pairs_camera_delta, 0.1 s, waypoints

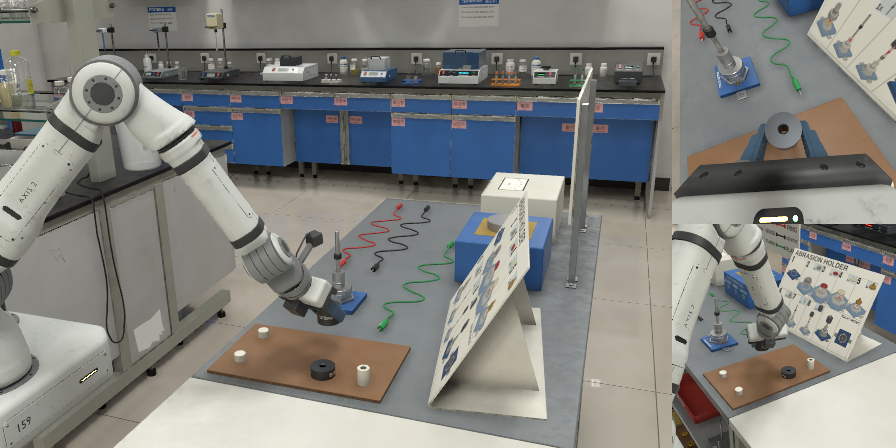R -15 170 1365, 46 50 73, 78 16 -61, 44. Base. Camera 677, -4 -95 -32

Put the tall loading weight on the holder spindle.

position x=+5 y=-54 z=+25 rotation rx=-0.2 ry=-4.6 rz=-1.5 grip=-9 | base forward=+0 left=+0 turn_left=+0.0
